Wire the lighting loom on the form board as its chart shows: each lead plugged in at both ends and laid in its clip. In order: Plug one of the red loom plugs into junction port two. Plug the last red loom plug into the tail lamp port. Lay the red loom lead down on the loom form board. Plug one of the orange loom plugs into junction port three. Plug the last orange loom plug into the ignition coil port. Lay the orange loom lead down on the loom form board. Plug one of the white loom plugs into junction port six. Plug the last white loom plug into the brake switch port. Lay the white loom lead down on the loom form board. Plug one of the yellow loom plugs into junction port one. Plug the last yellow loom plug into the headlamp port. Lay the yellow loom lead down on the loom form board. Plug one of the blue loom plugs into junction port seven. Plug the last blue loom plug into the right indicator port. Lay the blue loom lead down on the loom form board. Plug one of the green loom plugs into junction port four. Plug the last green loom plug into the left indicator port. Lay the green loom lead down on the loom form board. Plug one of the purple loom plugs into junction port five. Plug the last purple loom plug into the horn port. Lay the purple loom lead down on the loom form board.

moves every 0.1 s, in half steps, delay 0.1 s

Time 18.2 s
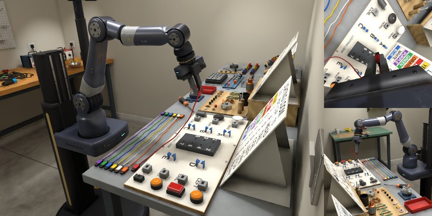C522 R531573469533594506580469551013e437511505

R512518424470478491500
R509530437470478491500
R509546447469478494500
R506562459469478494500
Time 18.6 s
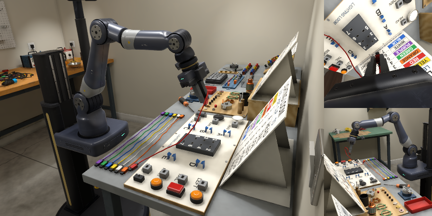C522 R534577452539592491569478569013e439513501

R504572469471478492500
R504576476473480491500
R502580480473480491500
R502576486478486495500
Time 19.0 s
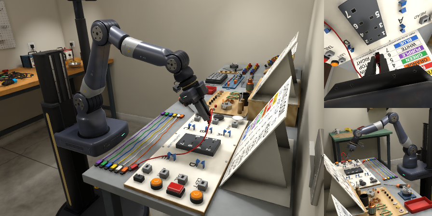C522 R536595444547585477554493584013e441515499

R501568492488492497500
R500554497494496499500
R497542500
R498520501
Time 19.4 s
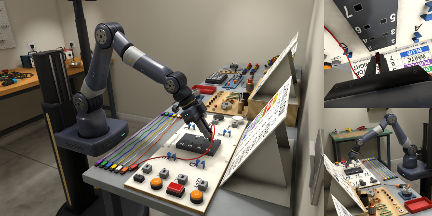C522 R536609442550582472549500587013e445518496

hold
hold
hold
hold
R496504501
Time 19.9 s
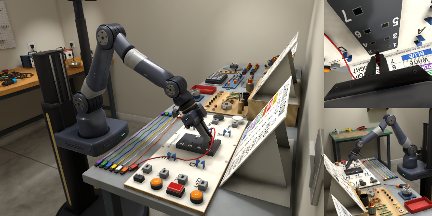C522 R536611442550582472549500587013e446518496

R494510499
R497512500
R499512498
R498514501
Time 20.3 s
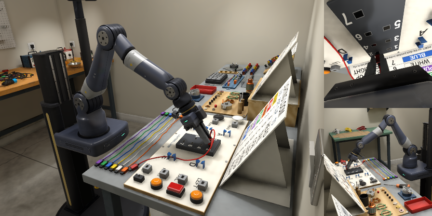C522 R536613442550582472549500587013e446519496

R498516501
hold
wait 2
R500516500
R502522499
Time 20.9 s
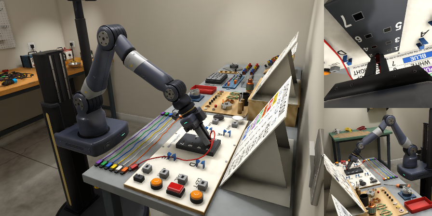C522 R536614442551581472549500587013e447519495

R502528499
R503532498
hold
hold
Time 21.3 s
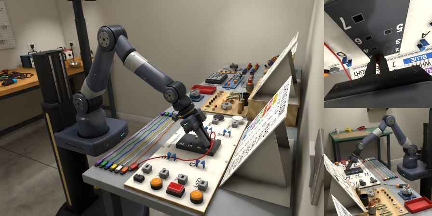C522 R536616442551581471549500587013e447520495

hold
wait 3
R500512497
R497502500
R497498500
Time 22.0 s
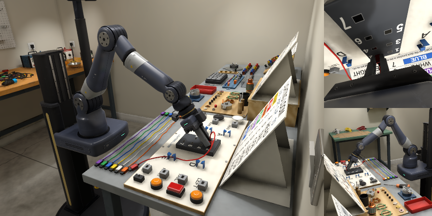C522 R536616442551581472549500587013e447520495

R497496500
hold
hold
R497496500500500500510
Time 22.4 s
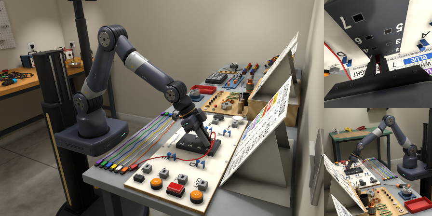C522 R536616442550582472549500587013e447520495

hold
hold
hold
R491484505
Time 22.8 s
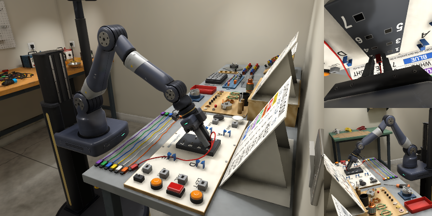C522 R536615442550582472549500587023e447519495

R477458513
R461438515499496506540
R447436511500492516540
R442448500500488526537
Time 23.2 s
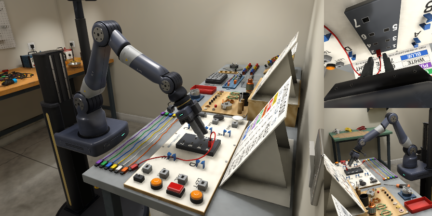C522 R530606444548583473547502588033e441515499

R445466492499484531500
R452478487500482533500
R455484485499482534500
R455486485499482534500
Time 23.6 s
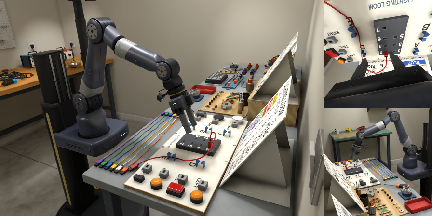C522 R519599442531592477535511593066e436512500

R455486485499484534500
R455484485499484531500
R455484485499484531500
R454484483499484534500
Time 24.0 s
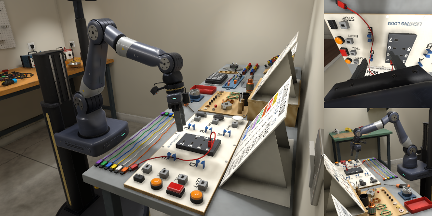C522 R508595439508597479516520597066e437513498

R454484483499484534500
R454482483498482532500
R454482483498482532500
R455486485499484534500
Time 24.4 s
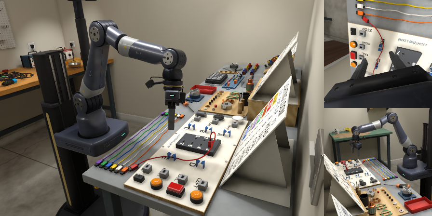C522 R500592435489597477500523597066e439514497

R456490484499484534500
R458496485499484534500
R459500487498484532500
R462506487499482531500
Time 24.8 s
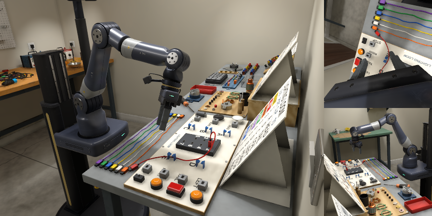C522 R490591432468591474483522596066e442516495

R463510489500482533500
R464516490499484534500
R465522492498484532500
R465526492498482532500
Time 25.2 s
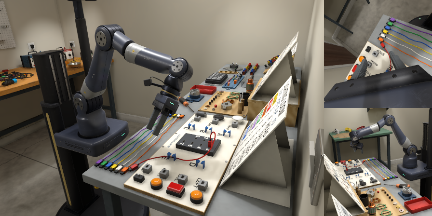C522 R483594429450581468466516593066e445519494

R468528492499482534500
R470530491499484531500
R470534491499484531500
R474536493498486527500
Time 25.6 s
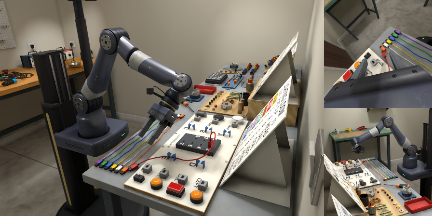C522 R476600427437566460451506587066e449522492

R479542493499490518500
R486534496499494511500
R493514498
hold
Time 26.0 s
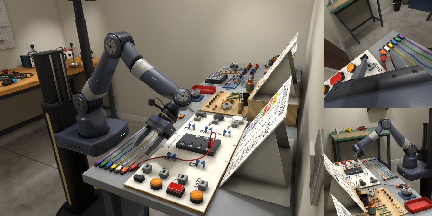C522 R472608426432557455445500584066e454526490

hold
hold
hold
R492512499503498498460
R486524498503494495460
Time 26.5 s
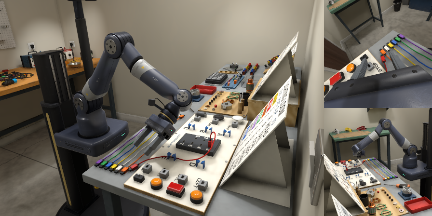C522 R472608426432558455445500584066e454526490

R480528498505494493460
R480528498505494493466
R480528498505494493500
R483528498503494495500
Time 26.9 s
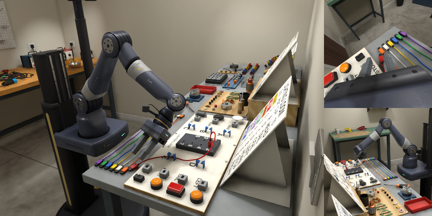C522 R468616425437563454441500581028e451525489

R486526498503496495500
R487526500503498495500
R490526497
R493524498
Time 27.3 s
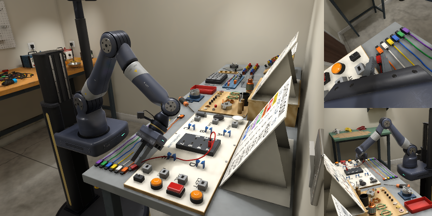C522 R466621425440566454439500579021e451525488

R497514500500498500500
hold
R498498501
R497498500500500500479
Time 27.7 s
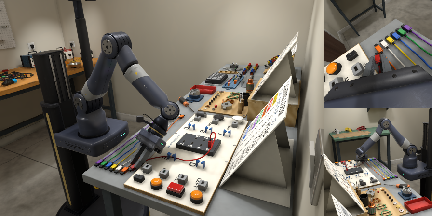C522 R466623424440566453438500579021e451526487

hold
hold
hold
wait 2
R501468502499506493500
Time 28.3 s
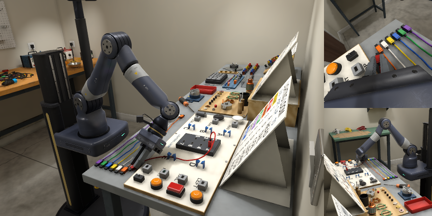C522 R465623424440565454438500579013e451526487

R501436502500510484500
R504416499501514476500
R509410498503518472500
R510406497502522470500
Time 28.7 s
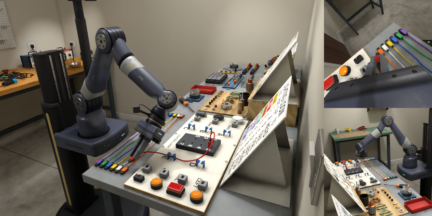C522 R466612424445572457444506583013e445520491

R510408497502520470500
R510410497502520470500
R510412497502520470500
R512410496502520470500
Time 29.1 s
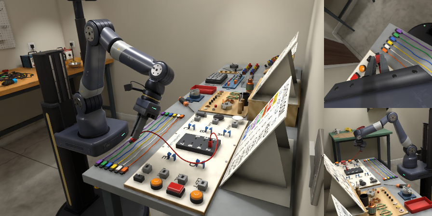C522 R469592424457584467460515590013e434513495

R515412493504520469500
R521422488504520469500
R531434481501520469500
R542446472501520469500
